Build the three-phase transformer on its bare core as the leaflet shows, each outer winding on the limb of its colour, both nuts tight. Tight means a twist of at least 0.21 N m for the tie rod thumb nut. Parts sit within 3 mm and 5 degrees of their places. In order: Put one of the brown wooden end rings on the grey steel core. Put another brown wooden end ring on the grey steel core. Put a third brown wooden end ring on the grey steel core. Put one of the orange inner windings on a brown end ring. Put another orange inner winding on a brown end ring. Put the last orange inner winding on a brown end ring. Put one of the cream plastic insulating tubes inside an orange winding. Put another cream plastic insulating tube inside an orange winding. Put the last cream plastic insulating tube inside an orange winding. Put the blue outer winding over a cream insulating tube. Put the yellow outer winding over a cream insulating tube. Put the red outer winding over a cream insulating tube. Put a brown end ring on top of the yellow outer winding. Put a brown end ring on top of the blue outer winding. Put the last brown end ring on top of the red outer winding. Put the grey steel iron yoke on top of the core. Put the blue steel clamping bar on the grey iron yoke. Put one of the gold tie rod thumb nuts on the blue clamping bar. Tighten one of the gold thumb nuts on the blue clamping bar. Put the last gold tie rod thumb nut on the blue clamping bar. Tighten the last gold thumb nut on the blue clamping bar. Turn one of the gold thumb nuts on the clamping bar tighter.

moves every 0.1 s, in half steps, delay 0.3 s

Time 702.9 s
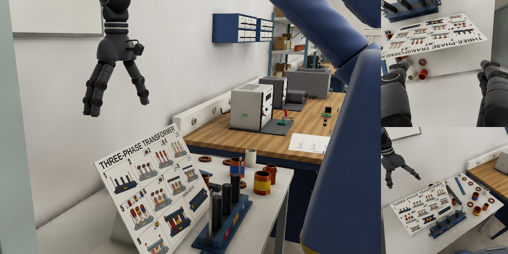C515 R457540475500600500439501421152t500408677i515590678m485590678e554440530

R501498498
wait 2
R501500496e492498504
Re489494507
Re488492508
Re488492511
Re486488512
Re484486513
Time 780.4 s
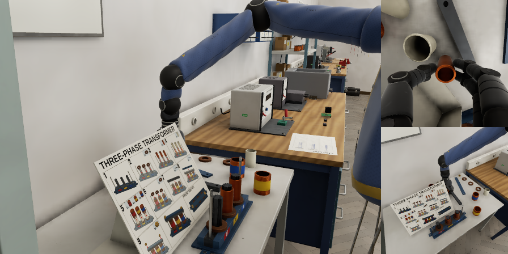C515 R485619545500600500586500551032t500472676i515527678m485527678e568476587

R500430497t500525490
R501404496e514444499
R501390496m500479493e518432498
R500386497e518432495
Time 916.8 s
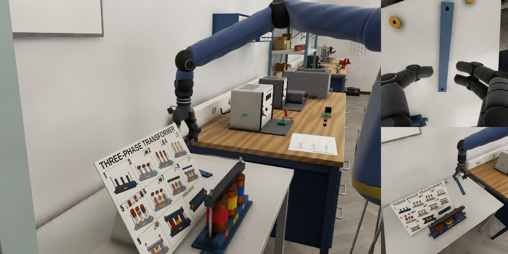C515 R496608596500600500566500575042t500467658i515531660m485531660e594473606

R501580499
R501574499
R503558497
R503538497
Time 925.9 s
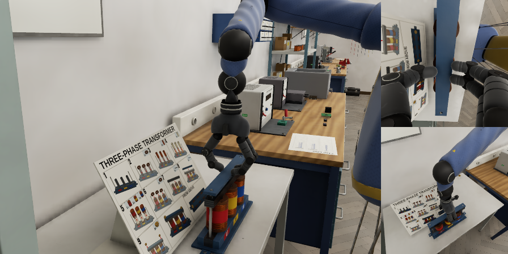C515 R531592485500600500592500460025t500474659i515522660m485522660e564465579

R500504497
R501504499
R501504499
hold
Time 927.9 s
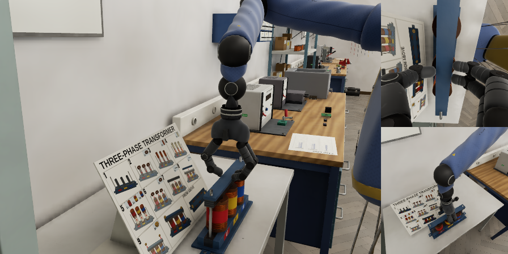C515 R531595485499600499592500460033t500470659i515526660m485526660e563468579

hold
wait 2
R501482496
R500458497
R498442517500504500500
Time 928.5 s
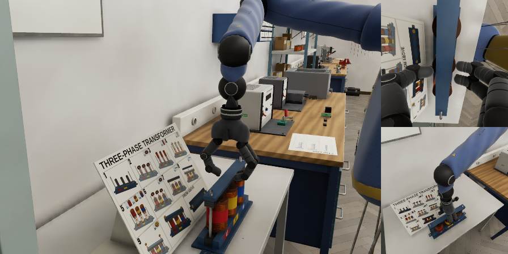C515 R531595485499600499592500460043t500466659i515531660m485531660e563468580

R494442548501510499500
R490456580501516499500
R484476599500520500500e576488565
R483494606499524499500e577500566
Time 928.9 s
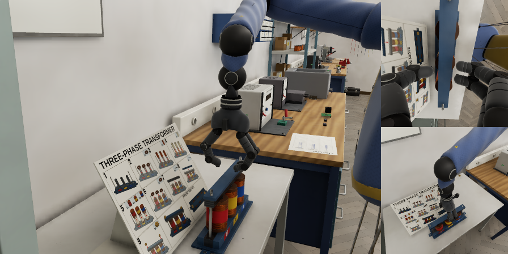C515 R531587488499600499591501458043t500466659i515531660m485531660e566463581

R479500607500524500500
R478504606501524499500
R476506605503524500500
R476508602503522500500
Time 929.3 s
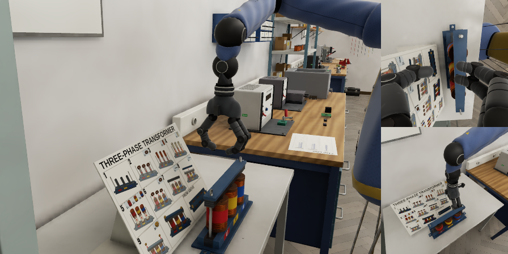C515 R528583509499600498583500445043t500466659i515531660m485531660e581459593

R475510603503522500500e550510534
R472512604501524501500e544512529
R470512602501524501500
R467512602501522501500
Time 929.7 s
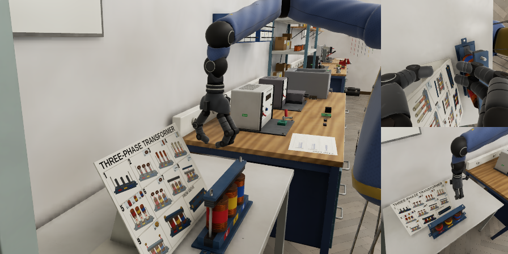C515 R522585531500600499573499432043t500466659i515531660m485531660e593462603

R465514603503522500500
R464516600503524500500e513520512
R463516598503524500500e510514509
R462516597501522501500
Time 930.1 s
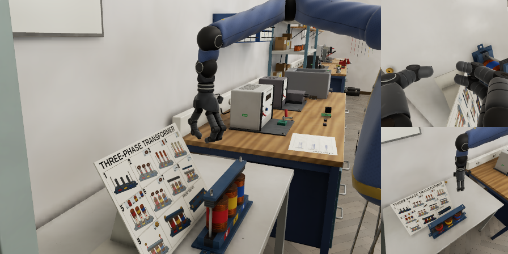C515 R516588553500600499561499420043t500466659i515531660m485531660e601465608

R459516597503522503500
R459518597504524501500
R456518597503524500500
R453518595501524501500e477524493
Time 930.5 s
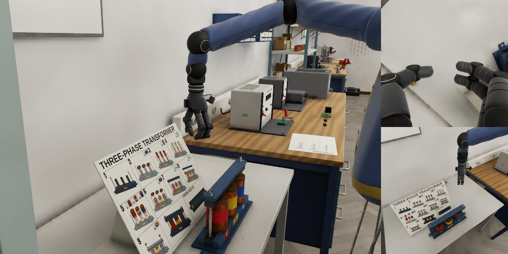C515 R507592575500600498546498411043t500466659i515531660m485531660e603468610

R450518595503522503500e468522488
R450518592504522501500
R450520592504522501500
R446522591503522503500
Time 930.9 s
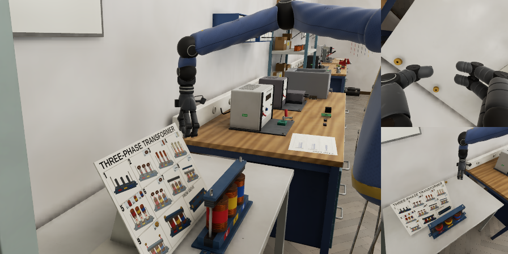C515 R498596596500600498530498405043t500466659i515531660m485531660e600473610

R446522591503522503500
R445522585503522500500
R444524584503522500500
R450522568504518501500
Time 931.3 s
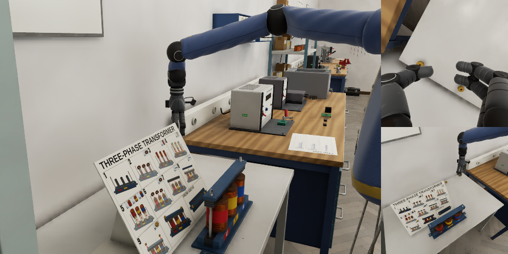C515 R487601616500600499515499401043t500466659i515531660m485531660e592479606

R463520550504514501500
R478514528504508501500
hold
R500498497
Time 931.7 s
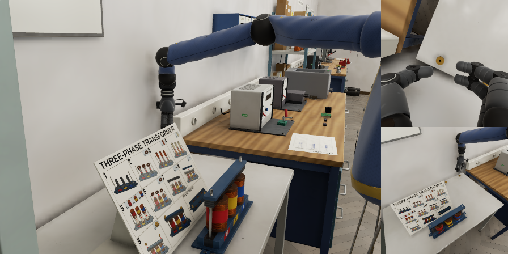C515 R476607632501600499500499400043t500466659i515531660m485531660e577489596

hold
hold
hold
hold
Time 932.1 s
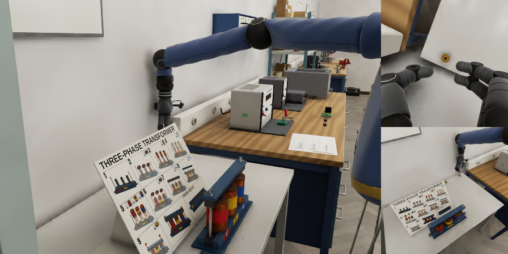C515 R474608635500600500498500400043t500466659i515531660m485531660e572492593

R503498494
hold
R503496494
hold
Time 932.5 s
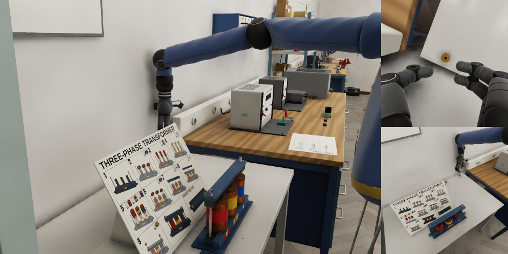C515 R474608635500600500498500400043t500466659i515531660m485531660e572492592

hold
R501512496t500502500i500498500m500498500
R503530494
R503556494t500502500
R501572496e477556477
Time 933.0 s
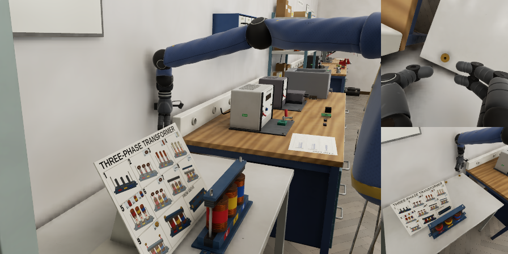C515 R474608635500600500498500400043t500466659i515531660m485531660e572492593

R501580493e476560473
R503572494e479562473
R503550497
R504538496
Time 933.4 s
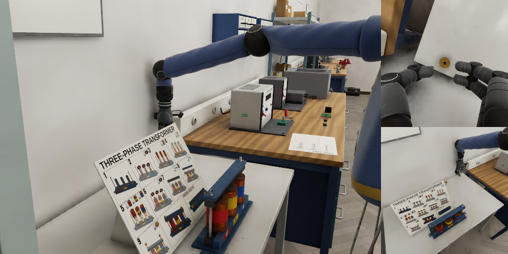C515 R474622634501600500498500400039t500468659i515530660m485530660e570499591

R501516496
hold
R503498497
hold
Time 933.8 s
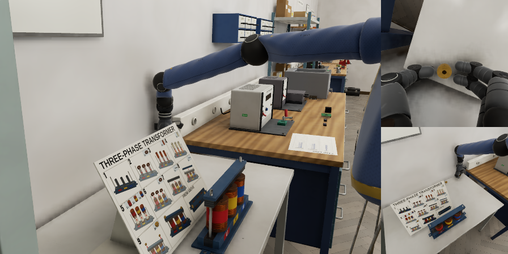C515 R474633634501600500498500400038t500469659i515530660m485530660e568508588

Rt500504500i500496500m500496500
Rt500512500i500489500m500489500
Rt500502498i500498499m500498499
Rt500508496i500493497m500493497
Rt500514492i500488494m500489494
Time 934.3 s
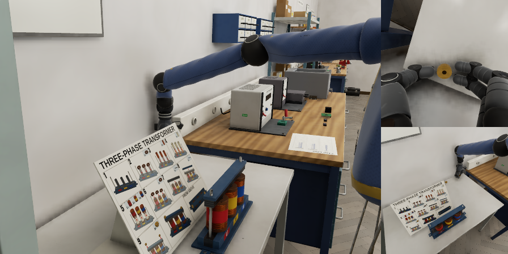C515 R473633634500600500498500400037t500469659i515529660m485529660e568508588

Rt500516492i500486494m500486494
R504494496t500510496i500489496m500491497
R504482496t500508497i500491497m500493498
R504468493m500493498
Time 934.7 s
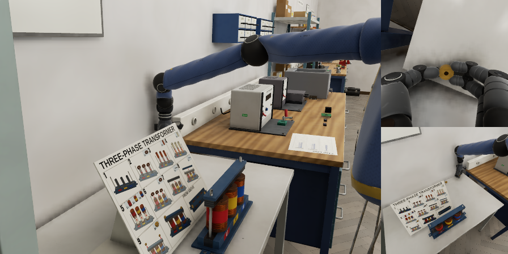C515 R473633634500600500498500400019t500479656i515521658m485520658e568508588

R513448477500496500500
R527436457500490500500
R539432438500482500500
R547440421499478499500
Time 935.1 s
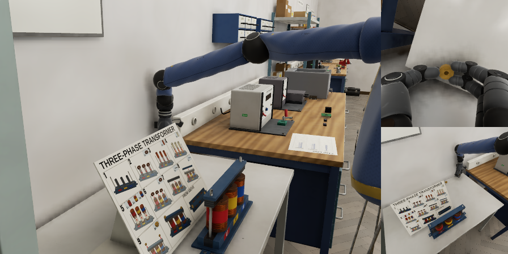C515 R474629634500600500498500400018t500480657i515521659m485519658e569506589

R550448411499476499500e553448537
R551452406499476499500e550452531
R554456406497474497500e548460527
R553460408497474497500e536468519
